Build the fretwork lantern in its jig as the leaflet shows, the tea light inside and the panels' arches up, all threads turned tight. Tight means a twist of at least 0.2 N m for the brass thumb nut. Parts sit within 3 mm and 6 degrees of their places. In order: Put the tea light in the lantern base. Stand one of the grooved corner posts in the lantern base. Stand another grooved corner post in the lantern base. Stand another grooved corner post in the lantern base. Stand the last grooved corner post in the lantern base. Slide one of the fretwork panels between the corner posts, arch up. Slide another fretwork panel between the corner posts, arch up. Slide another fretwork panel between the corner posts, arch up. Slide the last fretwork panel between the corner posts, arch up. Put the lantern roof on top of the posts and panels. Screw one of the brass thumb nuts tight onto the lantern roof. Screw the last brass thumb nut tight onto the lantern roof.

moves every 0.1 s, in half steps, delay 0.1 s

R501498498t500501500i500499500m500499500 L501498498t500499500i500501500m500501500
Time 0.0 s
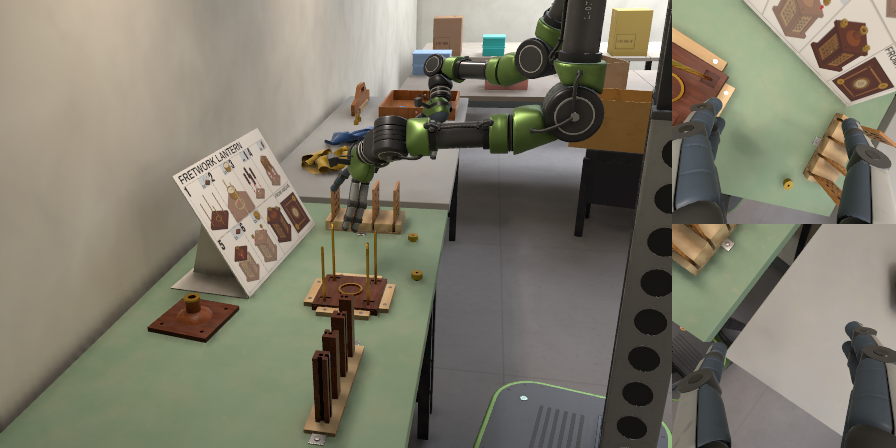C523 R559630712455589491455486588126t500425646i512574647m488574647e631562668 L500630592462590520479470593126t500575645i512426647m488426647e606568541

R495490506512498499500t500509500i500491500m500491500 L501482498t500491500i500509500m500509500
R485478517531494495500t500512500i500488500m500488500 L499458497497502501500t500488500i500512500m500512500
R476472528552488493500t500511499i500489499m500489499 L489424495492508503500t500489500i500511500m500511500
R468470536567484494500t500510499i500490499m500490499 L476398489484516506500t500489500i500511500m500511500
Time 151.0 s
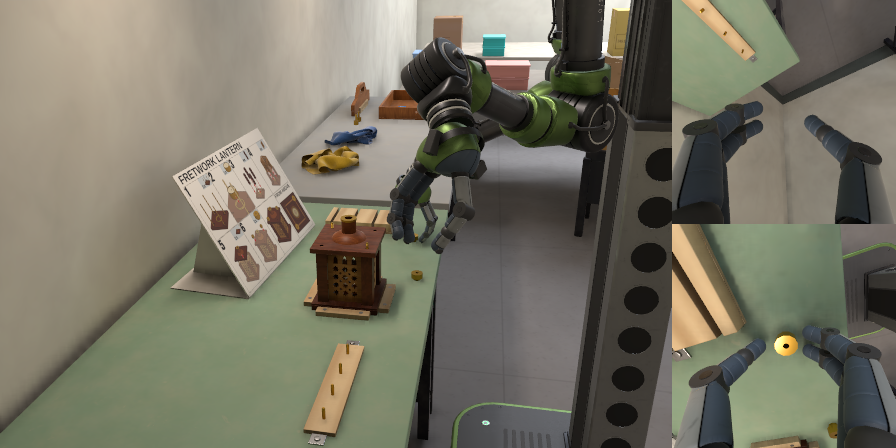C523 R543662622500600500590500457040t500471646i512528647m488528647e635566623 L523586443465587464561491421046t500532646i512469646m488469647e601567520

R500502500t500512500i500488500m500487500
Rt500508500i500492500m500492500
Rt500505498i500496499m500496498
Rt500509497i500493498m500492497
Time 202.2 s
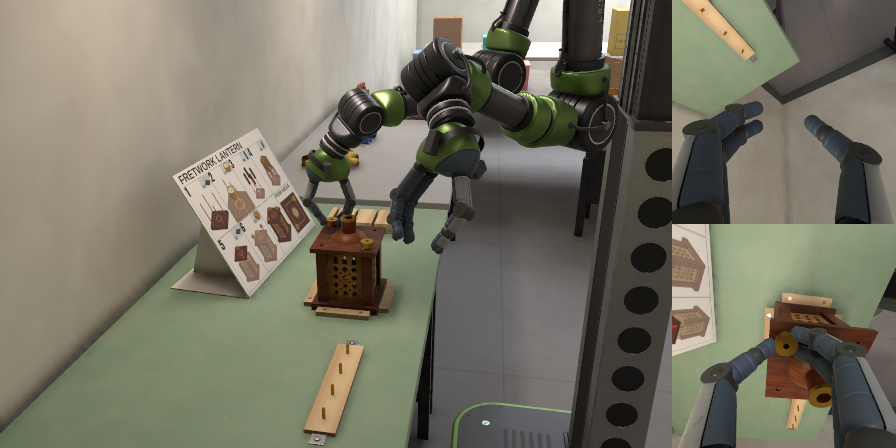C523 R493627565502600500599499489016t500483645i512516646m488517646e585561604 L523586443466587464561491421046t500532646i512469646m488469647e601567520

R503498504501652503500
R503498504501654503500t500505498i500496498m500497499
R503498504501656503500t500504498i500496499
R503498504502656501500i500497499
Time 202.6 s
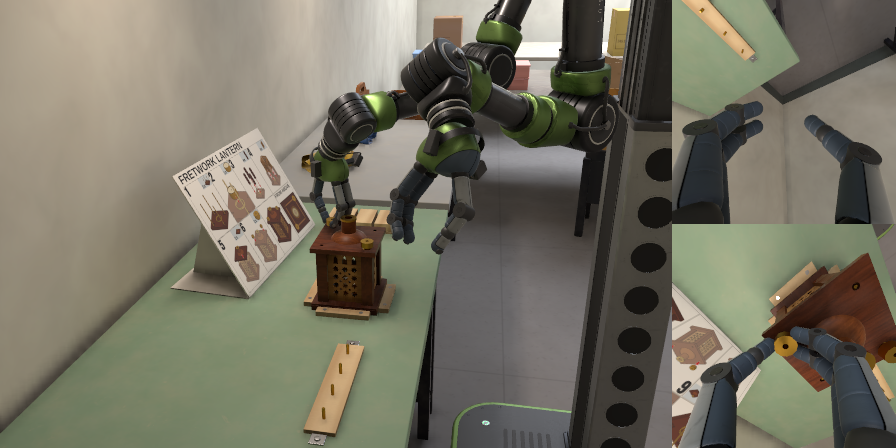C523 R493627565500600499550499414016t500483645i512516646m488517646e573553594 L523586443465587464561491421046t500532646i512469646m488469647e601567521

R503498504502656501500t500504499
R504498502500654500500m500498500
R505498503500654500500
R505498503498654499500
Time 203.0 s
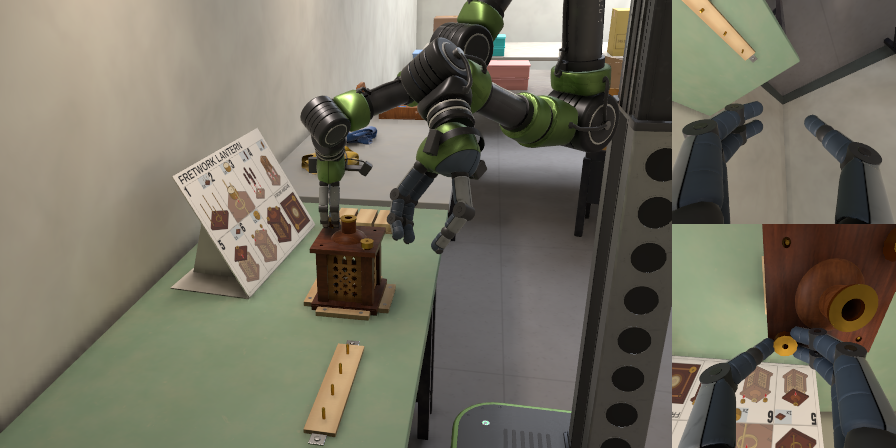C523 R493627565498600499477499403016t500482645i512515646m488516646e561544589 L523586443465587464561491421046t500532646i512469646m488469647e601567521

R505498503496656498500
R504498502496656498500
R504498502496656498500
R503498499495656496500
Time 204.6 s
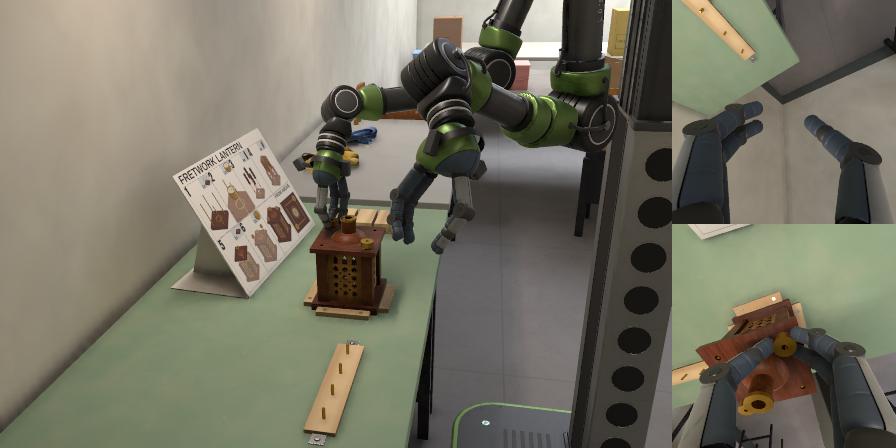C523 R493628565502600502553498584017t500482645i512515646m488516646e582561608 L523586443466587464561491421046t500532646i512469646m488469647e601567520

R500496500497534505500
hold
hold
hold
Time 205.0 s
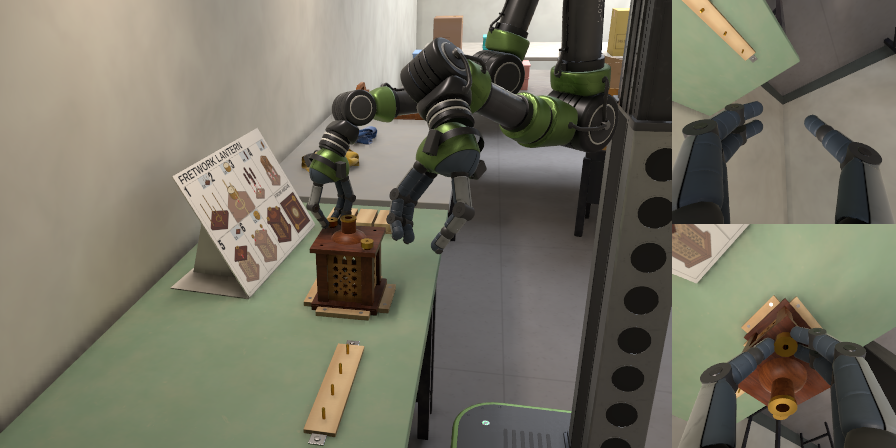C523 R493627564500600500577500564017t500482645i512516646m488517647e586562608 L523586443466587464561491421046t500532646i512469646m488469647e601567521

R502496501500492500500t500503499i500498499
R502496501500478500500t500501500i500499500m500499500
R502492501500442500500t500499500i500501500m500501500
R502488501500406500500t500498500i500502500m500502500
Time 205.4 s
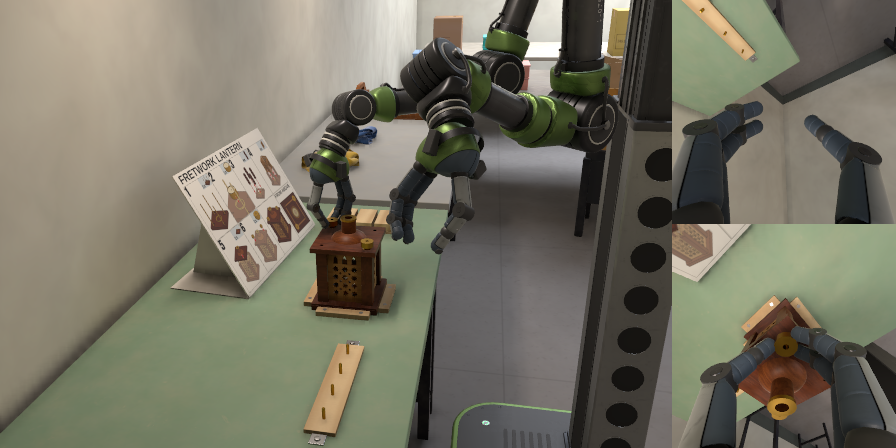C523 R493627564500600500575500567017t500482645i512516647m488517647e586562608 L523586443466587464561491421046t500532646i512469646m488469647e601567521

R502488501498374499500t500497500i500503500m500504500
R502492501494356499500
R502496501489348499500m500502500
R502496501486346498500i500502500
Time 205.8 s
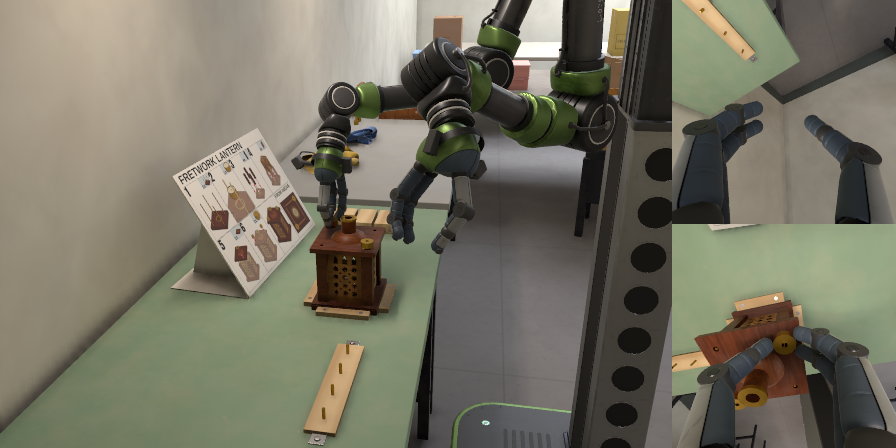C523 R493626565501600501523499597024t500479645i512519647m488521647e578559608 L523586443465587464561491421046t500532646i512469646m488469647e601567521

R502496501489346499500
R504494500497346501500
R507494499503344504500
R507494499506344505500
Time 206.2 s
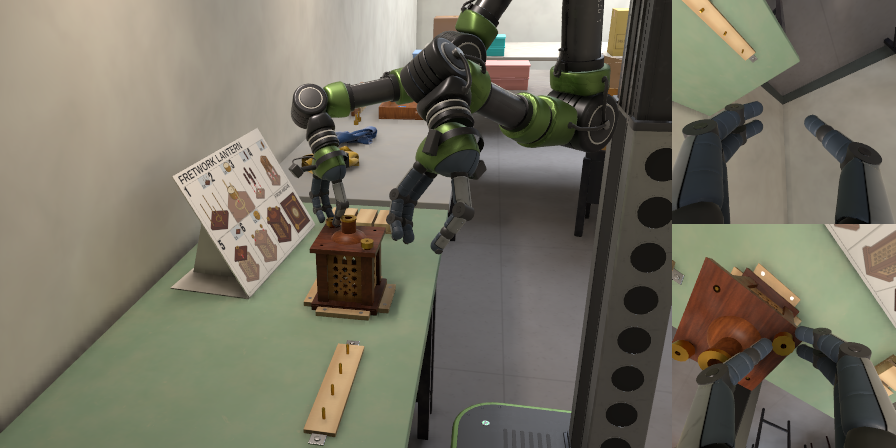C523 R493626565501600497441503580025t500478646i512521647m488521647e562550605 L523586443466587464561491421046t500532646i512469646m488469647e601567521

R508494502505344503500
R507494503502346501500
R505494504501346498500
R505496504501346498500
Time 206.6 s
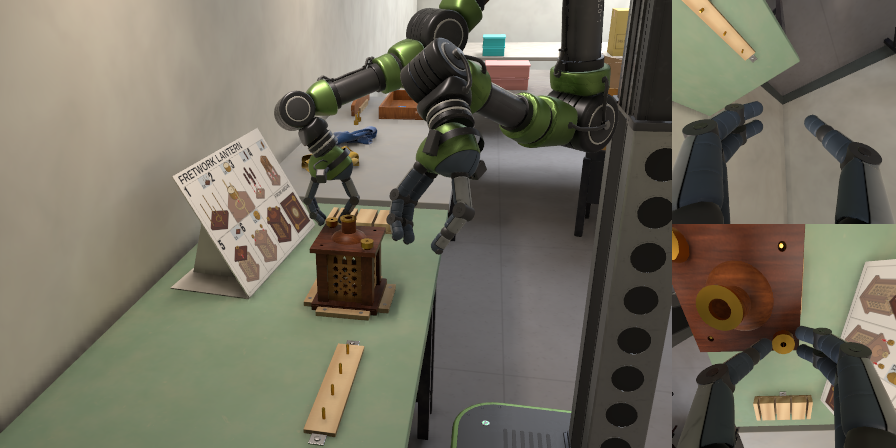C523 R493626565499600500400499495026t500478646i512521647m488521647e549534593 L523586443466587464561491421046t500532646i512469646m488469647e601567521

R503496504501344498500
R505496504503344499500
R503496504503346499500
R505496504503346499500
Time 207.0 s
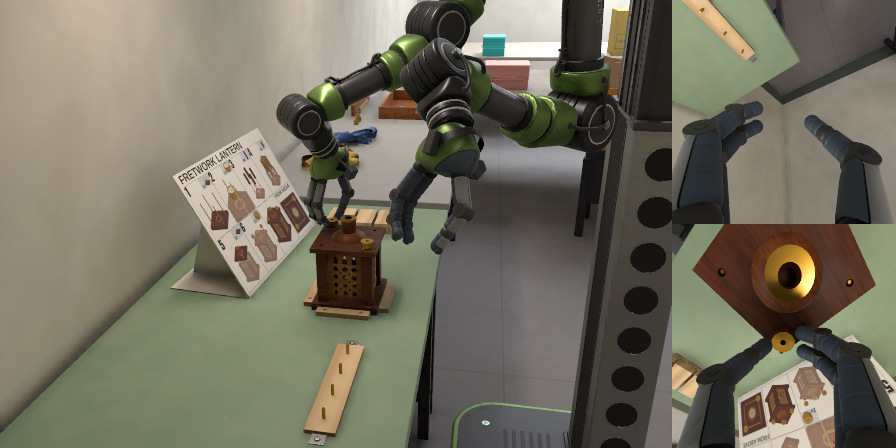C523 R493626565499600499440499420026t500478646i512521647m488521647e556539588 L523586443466587464561491421046t500532646i512469646m488469647e601567521

R503496504503346499500
R503498504502344501500
R503498504502344501500t500499500
R503498504502344501500
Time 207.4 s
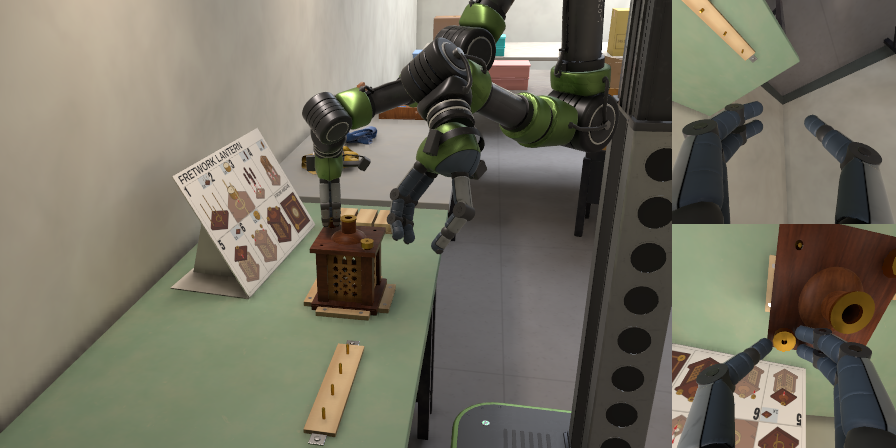C523 R493626565501600499512499401025t500478645i512521647m488521647e567548591 L523586443466587464561491421046t500532646i512469646m488469647e601567521

R501498503501346503500
R501498503501346503500
R502500501501350503500
R502504501501356503500
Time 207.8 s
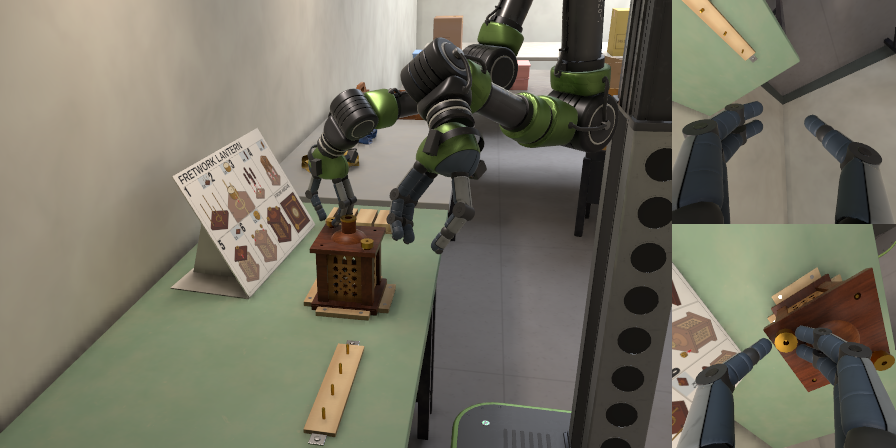C523 R493626565502600500584499446026t500478646i512521647m488521647e580559599 L523586443466587464561491421046t500532646i512469646m488469647e601567521

R499504502498386504500
R497504501498428504500
hold
hold
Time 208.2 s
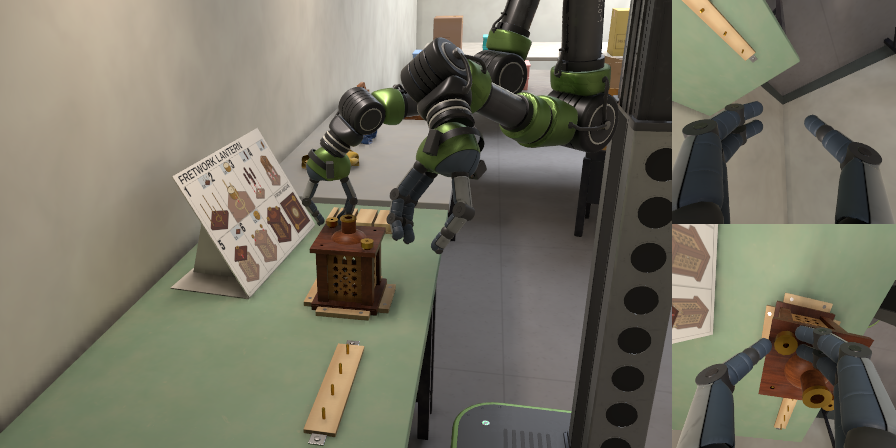C523 R493627565501600501599499511026t500478646i512521647m488521647e586562606 L523586443466587464561491421046t500532646i512469646m488469647e601567521

hold
hold
R504498502499502502500t500504500i500495500m500495500
R504498502500506500500t500505500m500494500
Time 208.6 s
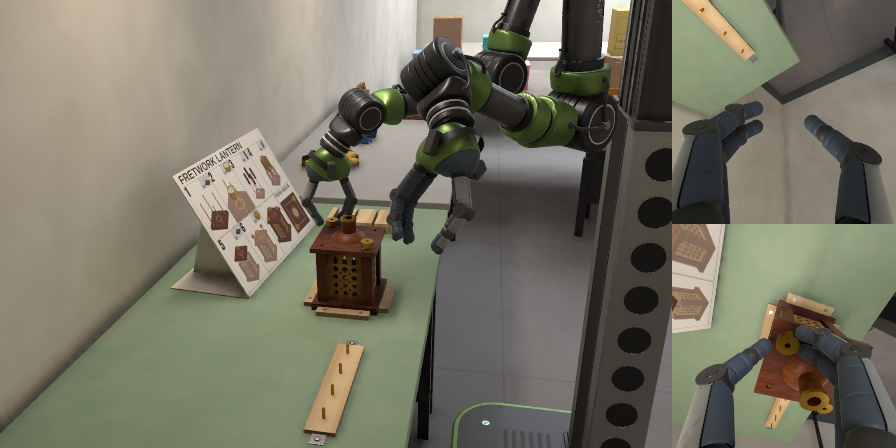C523 R492627565500600501599500516026t500478646i512521647m488521647e587562606 L523586443466587464561491421046t500532646i512469646m488469647e601567521

R504498502500510500500t500505500m500499500
R502498501500520500500t500502499i500498499m500497499
R503500504500554500500t500503498i500497498m500496498
R505500504500594500500t500500499i500499499m500496498
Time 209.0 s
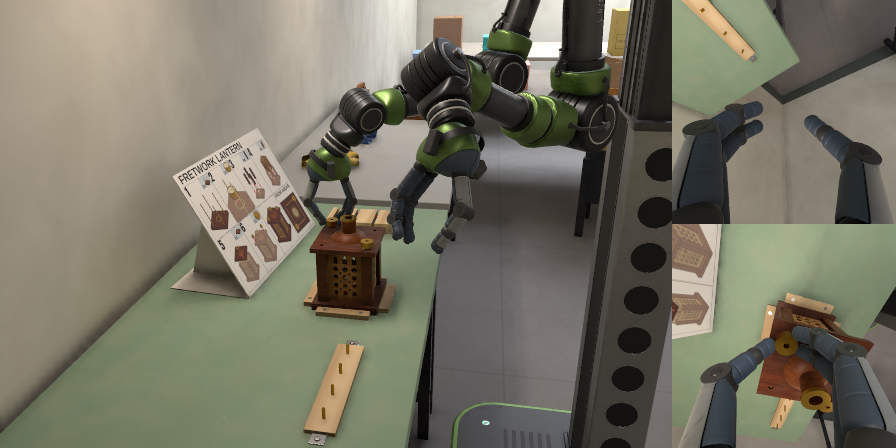C523 R493627565500600501600500504018t500482645i512517646m488519647e586562605 L523586443466587464561491421046t500532646i512469646m488469647e601567521

R505498504499626502500t500503500i500497500m500495499
R503498504501644503500i500498500
R503498504501652503500t500504499m500497500
R503498504501654503500
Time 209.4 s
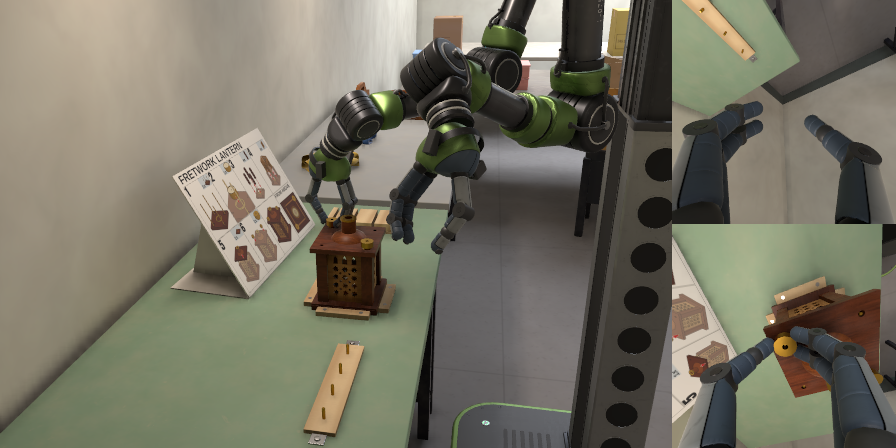C523 R493627565501600500583499444017t500482645i512515646m488517647e582560601 L523586443466587464561491421046t500532646i512469646m488469647e601567520

R503498504501654503500t500505498m500497499
R503498504502654501500i500498499
R504498502502656501500m500496498
R504498502500656500500i500497499m500496499
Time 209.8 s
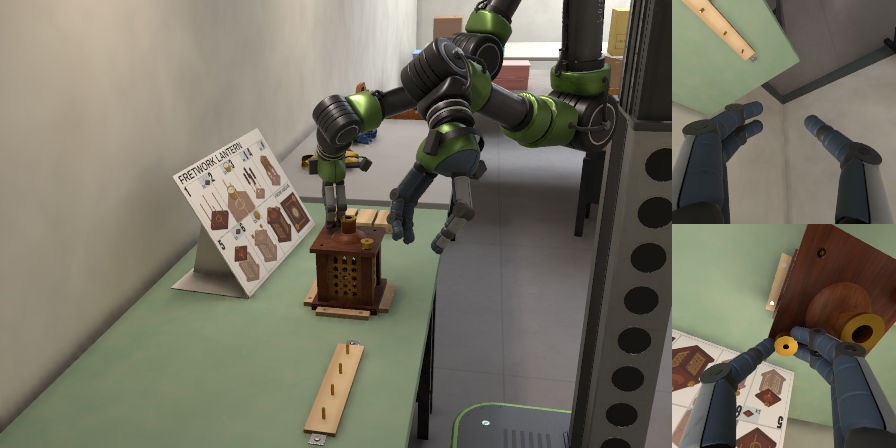C523 R493627565499600499510499401017t500483645i512516646m488517647e569551592 L523586443465587464561491421046t500532646i512469646m488469647e601567521

R504496502500656500500
R504496502497656501500
R504496502498656499500
R504498502496656498500
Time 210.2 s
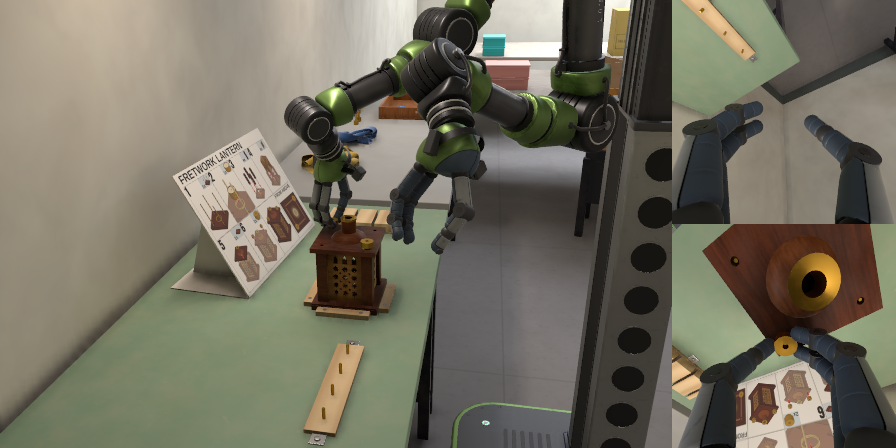C523 R494627565498600500430498428016t500483645i512516646m488517647e554537588 L523586443465587464561491421046t500532646i512469646m488469647e601567521

R504498502496656498500
R504498502496656498500
R504498502495656496500
R501498503491656491500
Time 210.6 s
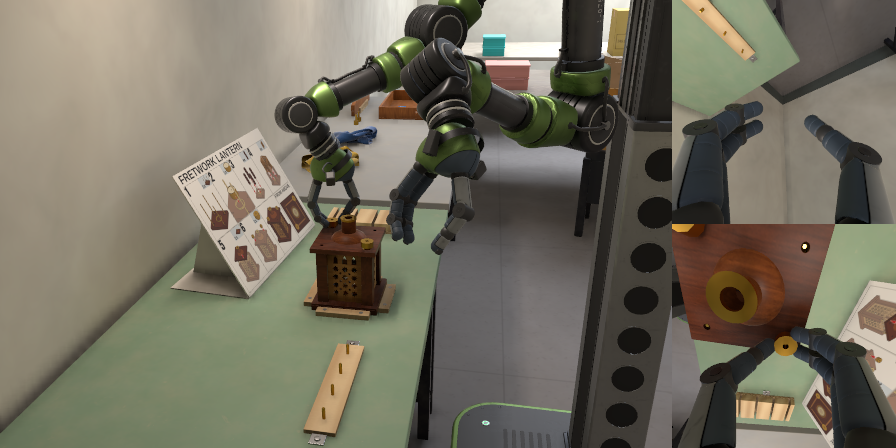C523 R494627565498600501400498507016t500483645i512516646m488517647e551536594 L523586443466587464561491421046t500532646i512469646m488469647e601567521

R501500503489658490500
R501500503488658488500
R501500503493658492500
R502498501502656496500
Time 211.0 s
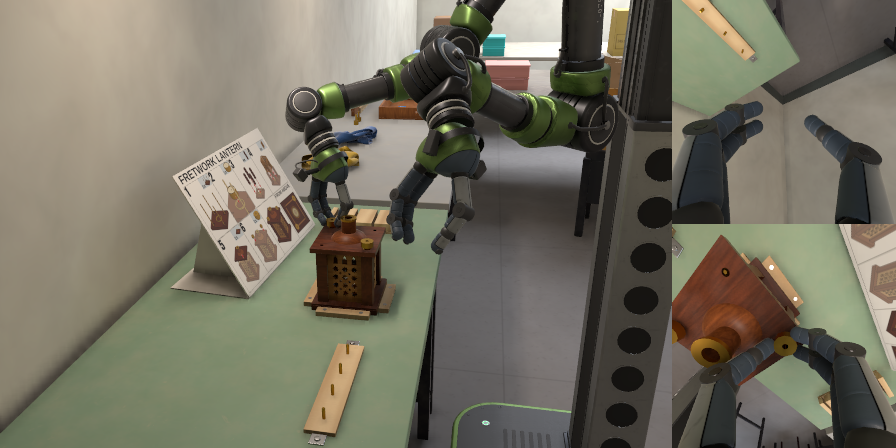C523 R493627565503600497451504587016t500482645i512515646m488516646e563551605 L523586443466587464561491421046t500532646i512469646m488469647e601567521

R503498499506656501500
R503498499509656504500
R503498499506652507500
R502498501503646508500
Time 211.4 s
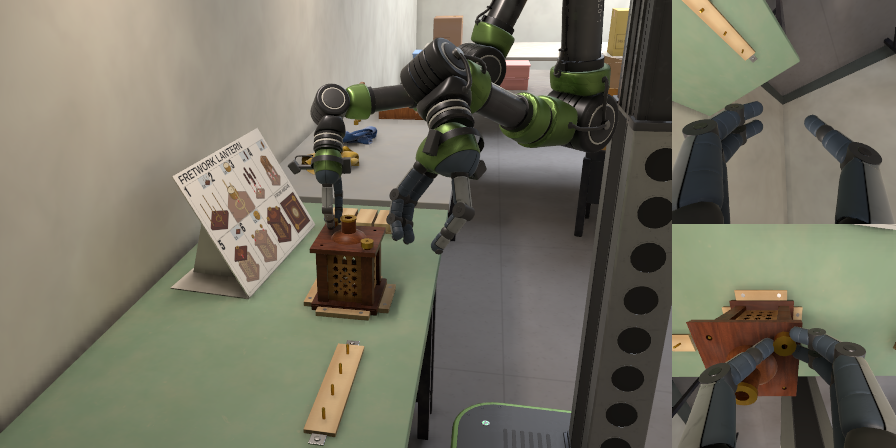C523 R493627565503600501525498597016t500481645i512515646m488516646e576558608 L523586443466587464561491421046t500532646i512469646m488469647e601567521

R502496501498618508500
R500496500497574505500
hold
R500496500498512504500
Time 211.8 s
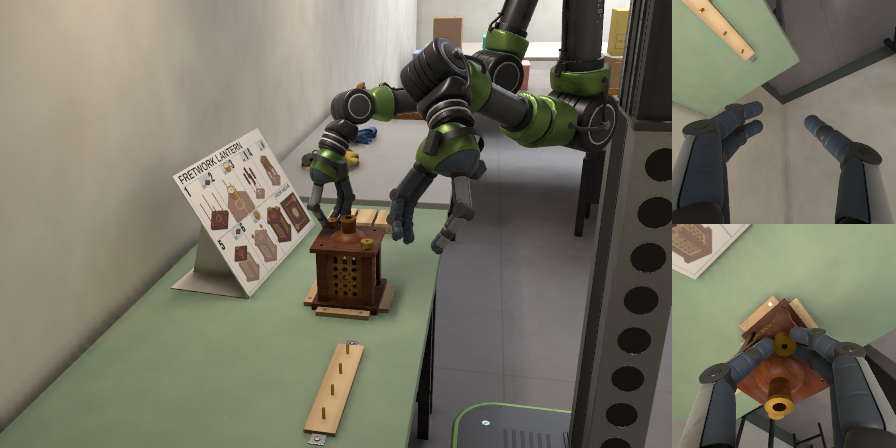C523 R493627565501600501576499565017t500482645i512515646m488516647e585562608 L523586443466587464561491421046t500532646i512469646m488469647e601567521

Ri500499500m500499499
Rt500504499i500499500
Rt500503499i500499500m500499500
R502496501500492500500t500501500i500499500m500499500
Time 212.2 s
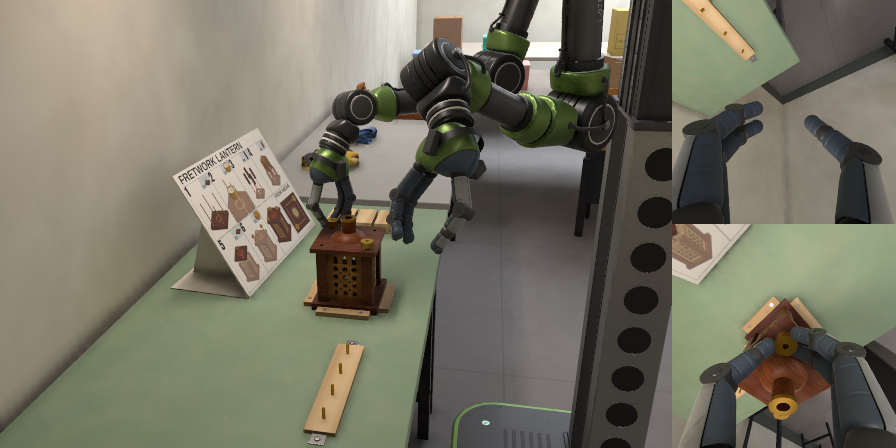C523 R493627565500600500577500563017t500482645i512516646m488517647e586563608 L523586443466587464561491421046t500532646i512469646m488469647e601567521

R504496502500478500500t500499500i500500499m500499500
R504492502500442500500t500497500i500502500m500501500
R504490500500404500500t500497500i500503500m500503500
R503492499496374498500
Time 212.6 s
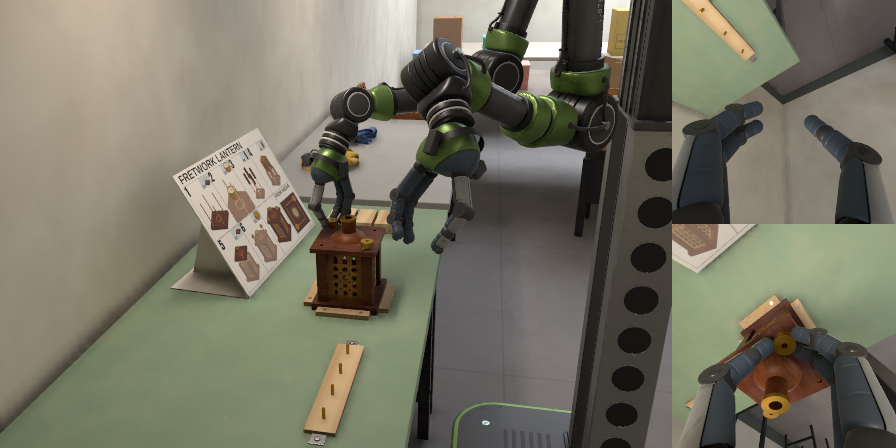C523 R493627565500600501564499576020t500480645i512517646m488518647e585562609 L523586443465587464561491421046t500532646i512469646m488469647e601567521

R500494500490358498500t500499500
R500498500486350498500
R500498500481346498500i500501500m500501500
R502496501487344500500i500502500
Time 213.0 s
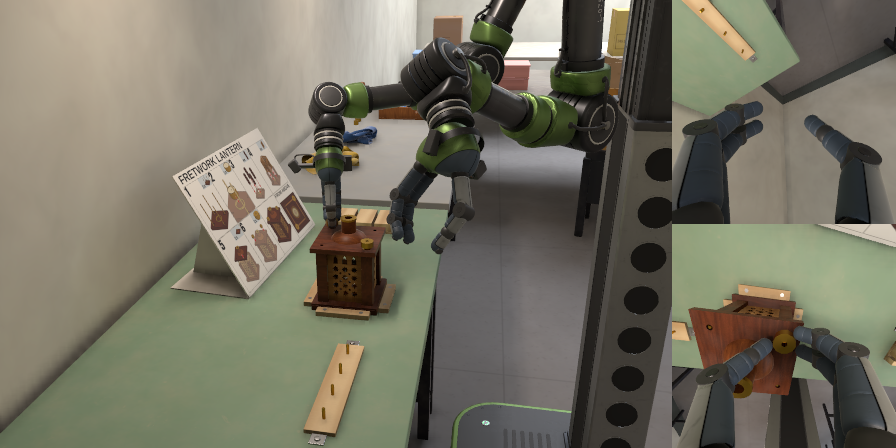C523 R493627565502600498491502600024t500478645i512519647m488520647e575558608 L523586443466587464561491421046t500532646i512469646m488469647e601567521

R504494500496344505500
R506492501503344508500
R509494500507346508500
R506494501506346505500
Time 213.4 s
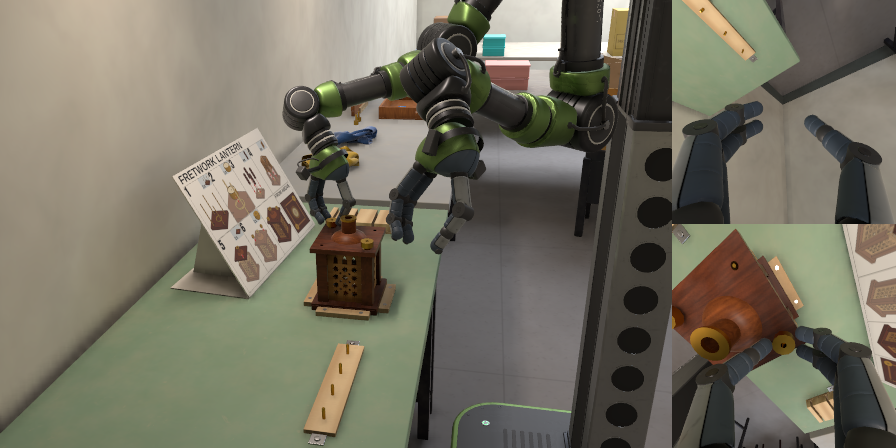C523 R493626565501600497418502557025t500478645i512521647m488521647e558546603 L523586443466587464561491421046t500532646i512469646m488469647e601567521

R505494503505346503500
R505494504502344501500
R505494504503344499500
R505496504503344499500
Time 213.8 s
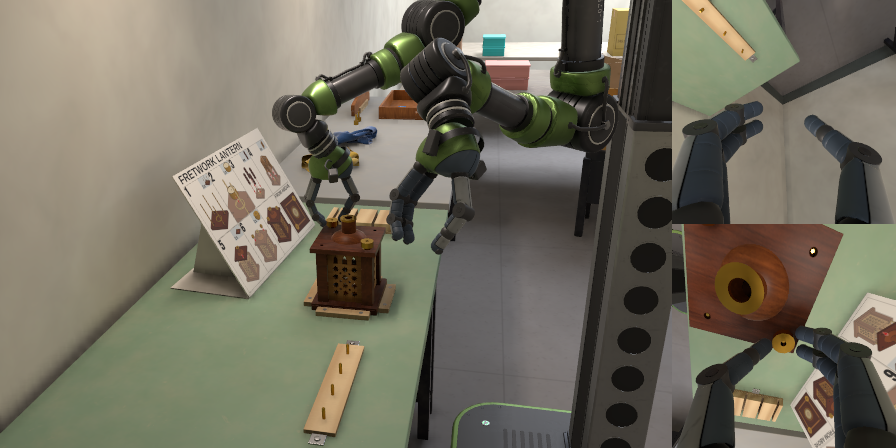C523 R493626565499600499404499473025t500478645i512521647m488521647e549534593 L523586443466587464561491421046t500532646i512469646m488469647e601567521

R503496504503344499500
R505498504503346499500
R503498504503346499500
R503498504502346501500
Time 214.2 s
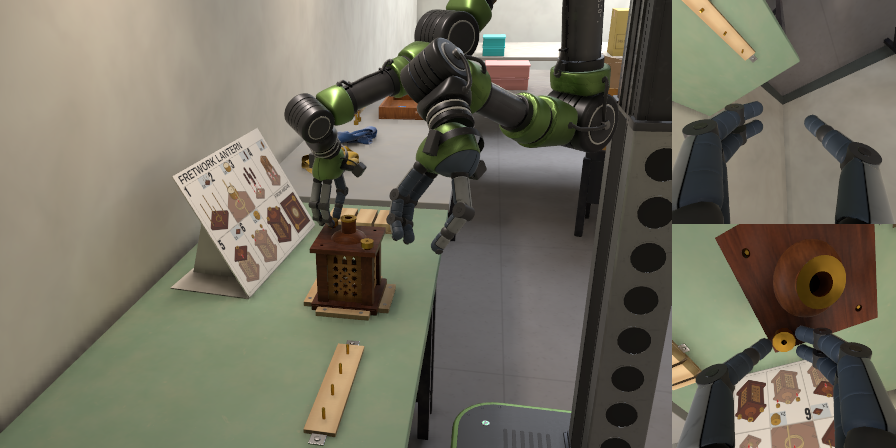C523 R493626565500600499469499405025t500478645i512521647m488521647e559542589 L523586443466587464561491421046t500532646i512469646m488469647e601567521

R503496504502344501500
R503498504502344501500
R501496503502344501500
R502498501502346501500
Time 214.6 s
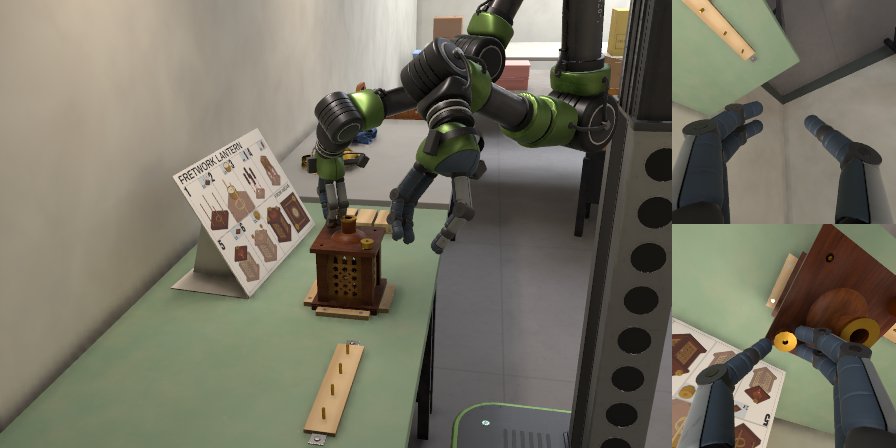C523 R493626565501600499553499415025t500478645i512521647m488521647e574554595 L523586443466587464561491421046t500532646i512469646m488469647e601567521

R502498501501346503500
R502502501501350503500
R502504501498356504500
R499504502498384504500
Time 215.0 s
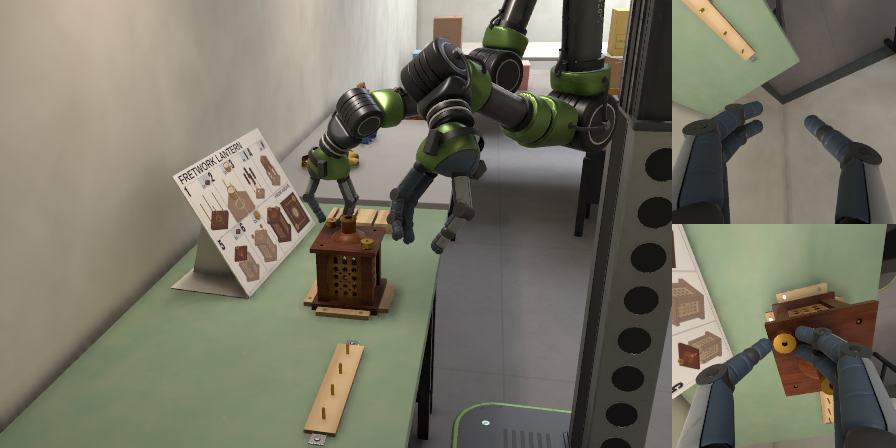C523 R493626565502600501599498485025t500478645i512521647m488521647e585561603 L523586443466587464561491421046t500532646i512469646m488469647e601567521

R497502501498428504500
hold
hold
hold
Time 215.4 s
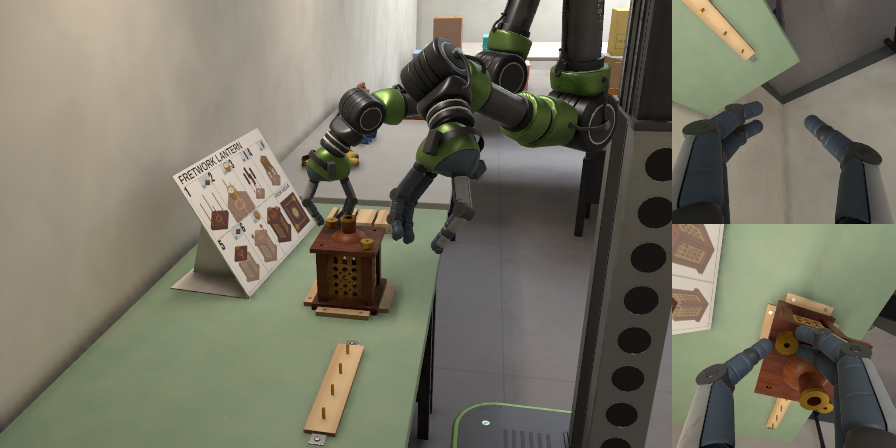C523 R492627565500600501599500516025t500478645i512521647m488521647e587562606 L523586443466587464561491421046t500532646i512469646m488469647e601567520

hold
R504500502500502500500t500504500i500496500m500495500
R504500502500506500500t500505500i500495500
R504500502500510500500t500502500i500498500m500499499
R502498501499520502500t500501499i500499499m500497498
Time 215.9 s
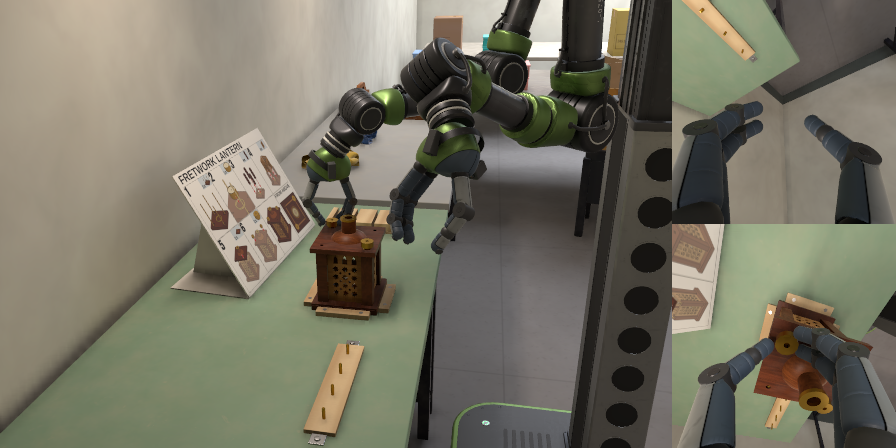C523 R493627565500600501599500515019t500482645i512518647m488519647e587562606 L523586443466587464561491421046t500532646i512469646m488469647e601567521

R503500504500554500500t500501499
R505500504500592500500t500502499i500498499m500496499
R505500504500626500500
R503500504501644503500m500498500
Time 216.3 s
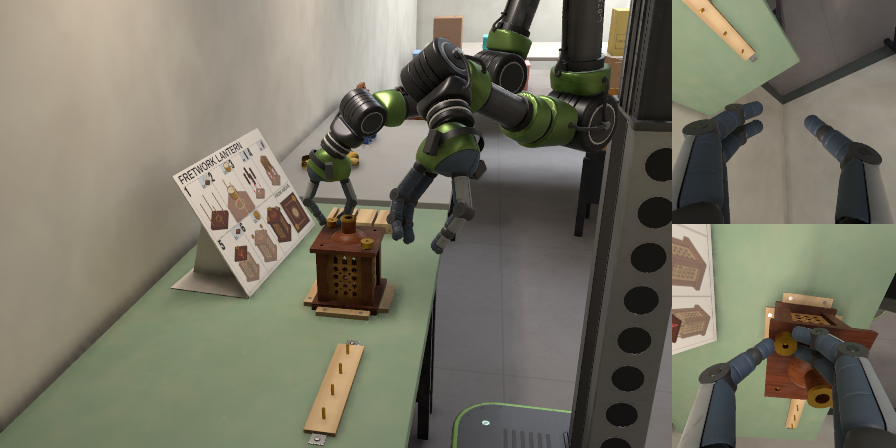C523 R493627565501600500598499482018t500482645i512517646m488517646e584561602 L523586443466587464561491421046t500532646i512469646m488469647e601567520

R503498504501652503500
R503498504501654503500m500499500
R503498504501654503500
R503498504502656501500t500503499
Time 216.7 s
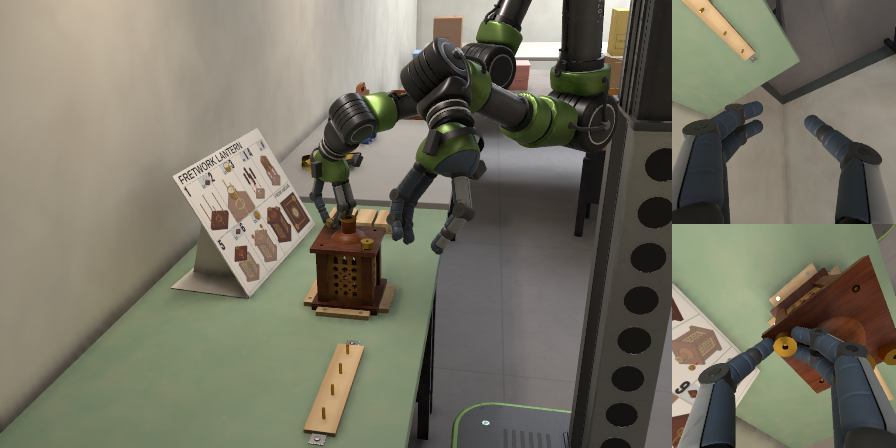C523 R493628565501600499560499420018t500481645i512516646m488517646e576556596 L523586443466587464561491421046t500532646i512469646m488469647e601567521

R503496504502656501500t500504499i500499500m500498500
R504496502502656501500i500499500m500496499
R505496503500654500500t500504499i500497500
R505496503500654500500
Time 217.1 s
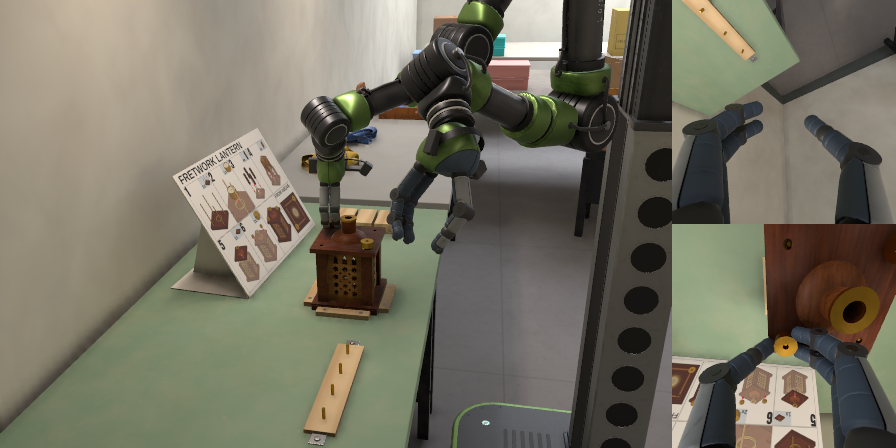C523 R494628565499600499477499403018t500482645i512517646m488517646e561544589 L523586443465587464561491421046t500532646i512469646m488469647e601567521

R505496503498656499500
R504498502498656499500i500498499
R504498502496658498500
R504498502496656498500
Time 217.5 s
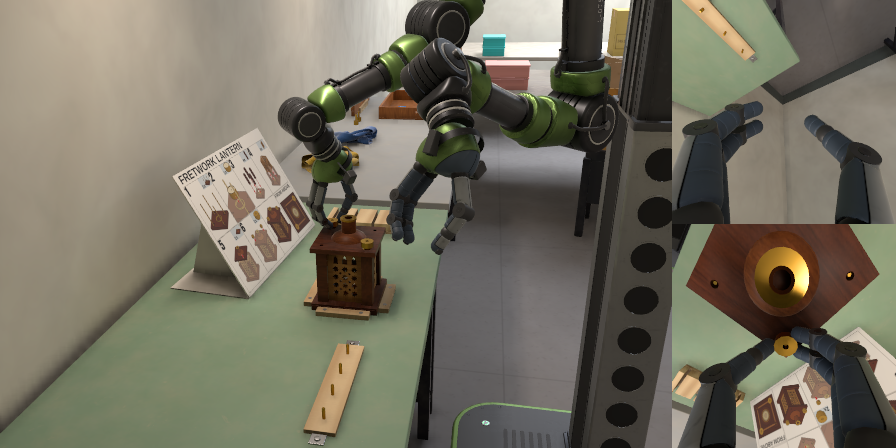C523 R494628565498600501407498464017t500482645i512516646m488517646e549533591 L523586443466587464561491421046t500532646i512469646m488469647e601567521

R504498502494656495500
R501498503489656490500
R501500503488658488500
R501500503488658488500
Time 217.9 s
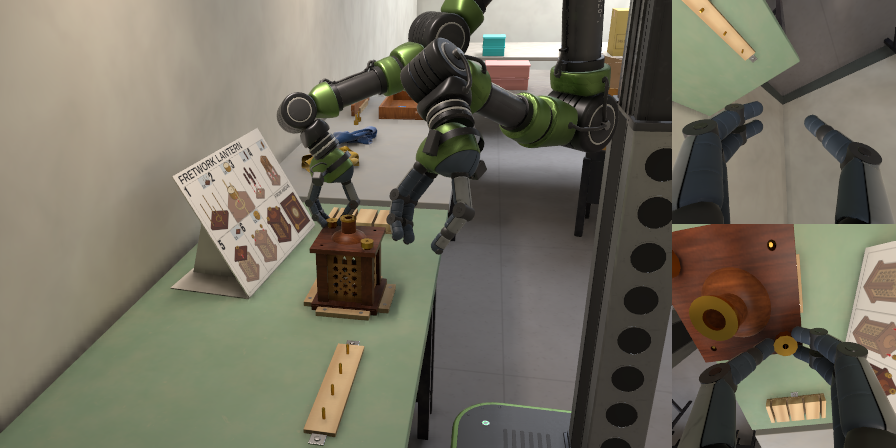C523 R494628564500600500408500539017t500482645i512517646m488517646e554541599 L523586443466587464561491421046t500532646i512469646m488469647e601567521

R502500501495656491500
R502498501504656497500
R503498499508656502500
R503496499511658505500
